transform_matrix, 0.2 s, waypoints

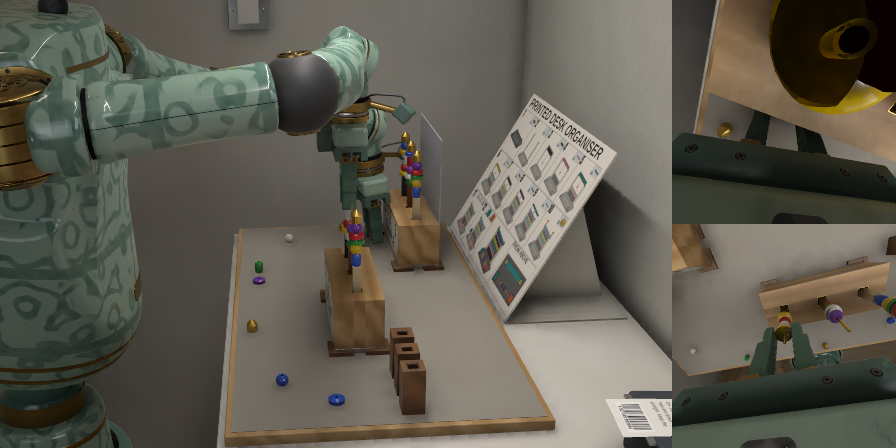R 461 90 989, 0 0 -100, 1 -100 0, 19. L 533 361 830, 12 3 -99, 18 -98 -1, 29. Camera 348 -1192 1412, 7 94 -34, 100 -8 -1
right matrix: 1.000 0.006 0.004 0.461 0.006 -1.000 -0.002 0.090 0.004 0.002 -1.000 0.989; gripper: 0.019
left matrix: 0.976 0.179 0.120 0.533 0.177 -0.984 0.030 0.361 0.123 -0.008 -0.992 0.830; gripper: 0.029

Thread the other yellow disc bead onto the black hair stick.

right matrix: 1.000 0.005 0.006 0.461 0.005 -1.000 -0.001 0.090 0.006 0.001 -1.000 0.988; gripper: 0.000
left matrix: 0.976 0.179 0.121 0.533 0.177 -0.984 0.030 0.361 0.124 -0.007 -0.992 0.830
